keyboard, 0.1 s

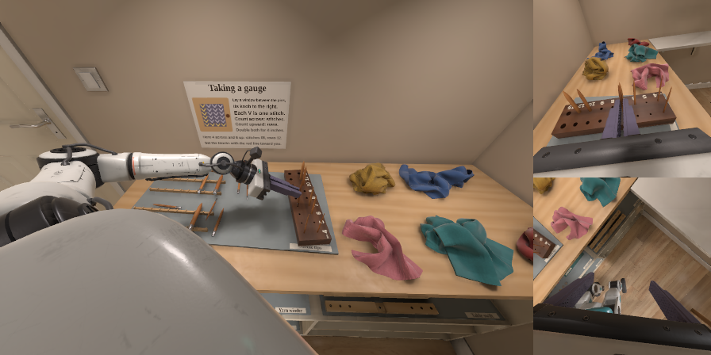R 344 213 -122, 7 99 13, 51 8 -86, 128. L 98 426 412, 87 50 5, 6 0 -100, 6. Base. Head 42 41. Camera 544, 0 66 75, 100 0 0

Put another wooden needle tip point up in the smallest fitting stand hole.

L> f2 x6
